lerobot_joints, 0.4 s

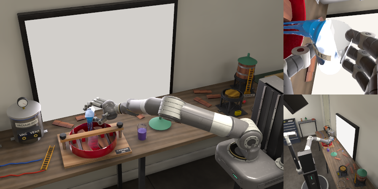R joints 17 64 -54 90 -13 -52 89, 629 -655 140, 71 -63 -32, 10 -36 93, 49, tips 0 -37 176, 30 33 178, 0 35 178, -30 34 178. Torso joints 681. Base. Camera 1022 939 1226, -35 -78 -51, -91 41 1
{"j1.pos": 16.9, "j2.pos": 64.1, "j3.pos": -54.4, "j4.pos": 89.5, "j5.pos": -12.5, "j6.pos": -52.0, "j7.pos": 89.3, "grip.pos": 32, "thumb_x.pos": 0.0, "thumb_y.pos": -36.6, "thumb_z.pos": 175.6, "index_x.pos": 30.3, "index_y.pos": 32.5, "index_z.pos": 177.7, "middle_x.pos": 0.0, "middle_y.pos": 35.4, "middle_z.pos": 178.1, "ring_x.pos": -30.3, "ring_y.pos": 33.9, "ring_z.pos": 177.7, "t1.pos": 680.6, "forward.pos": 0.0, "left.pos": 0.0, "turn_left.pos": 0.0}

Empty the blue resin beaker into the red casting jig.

{"j1.pos": 14.4, "j2.pos": 66.8, "j3.pos": -58.4, "j4.pos": 90.0, "j5.pos": -9.2, "j6.pos": -54.0, "j7.pos": 82.3, "grip.pos": 22, "thumb_x.pos": 0.0, "thumb_y.pos": -27.4, "thumb_z.pos": 174.2, "index_x.pos": 30.3, "index_y.pos": 29.3, "index_z.pos": 177.3, "middle_x.pos": 0.0, "middle_y.pos": 29.3, "middle_z.pos": 177.0, "ring_x.pos": -30.3, "ring_y.pos": 29.7, "ring_z.pos": 177.2, "t1.pos": 679.6, "forward.pos": 0.1, "left.pos": 0.0, "turn_left.pos": 0.0}
